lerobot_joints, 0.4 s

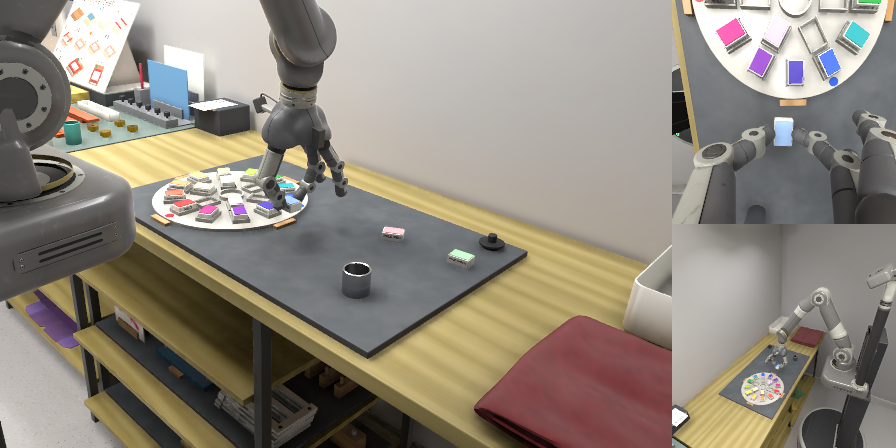R joints 9 26 6 123 5 33 -16, 524 13 91, 8 15 -99, 99 -14 6, 21, tips 0 -24 175, 30 97 175, 0 20 177, -30 96 175. Torso joints 780. Base. Camera -212 -668 492, 72 56 -41, 63 -77 4
{"j1.pos": 9.0, "j2.pos": 25.6, "j3.pos": 6.1, "j4.pos": 122.7, "j5.pos": 4.7, "j6.pos": 33.0, "j7.pos": -15.9, "grip.pos": 14, "thumb_x.pos": 0.0, "thumb_y.pos": -23.8, "thumb_z.pos": 175.4, "index_x.pos": 30.3, "index_y.pos": 97.2, "index_z.pos": 175.4, "middle_x.pos": 0.0, "middle_y.pos": 20.4, "middle_z.pos": 177.4, "ring_x.pos": -30.3, "ring_y.pos": 96.1, "ring_z.pos": 175.4, "t1.pos": 779.6, "forward.pos": 0.0, "left.pos": 0.0, "turn_left.pos": 0.0}

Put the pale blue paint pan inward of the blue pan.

{"j1.pos": 2.3, "j2.pos": 31.8, "j3.pos": 10.2, "j4.pos": 112.5, "j5.pos": -2.1, "j6.pos": 38.8, "j7.pos": -20.9, "grip.pos": 4, "thumb_x.pos": 0.0, "thumb_y.pos": -15.3, "thumb_z.pos": 172.7, "index_x.pos": 30.3, "index_y.pos": 95.5, "index_z.pos": 176.3, "middle_x.pos": 0.0, "middle_y.pos": 7.2, "middle_z.pos": 172.8, "ring_x.pos": -30.3, "ring_y.pos": 94.1, "ring_z.pos": 176.6, "t1.pos": 779.6, "forward.pos": 0.0, "left.pos": 0.0, "turn_left.pos": 0.0}
